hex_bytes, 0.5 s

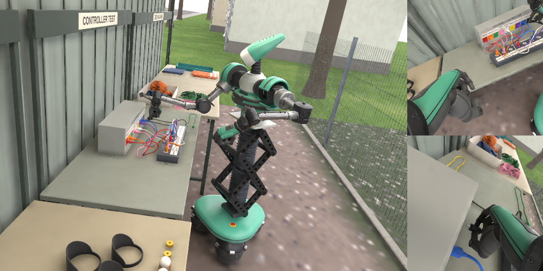R -268 763 2115, -19 98 -8, 13 11 99, 1, tips 17 35 106, 18 57 107, 7 45 63, -10 43 56, -22 42 50. L 175 605 1463, 1 95 30, 100 -1 -1, 12, tips 17 -28 106, 17 -66 108, 7 -44 74, -9 -40 66, -21 -39 60. Base. Camera 1646, 5 36 93, 99 -13 0

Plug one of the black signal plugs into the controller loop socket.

8AF7EB810800800800FFF800800800800800800800800800800800800800800800800800800800800800DFD800800800800800800800800800800800800800800800800800800
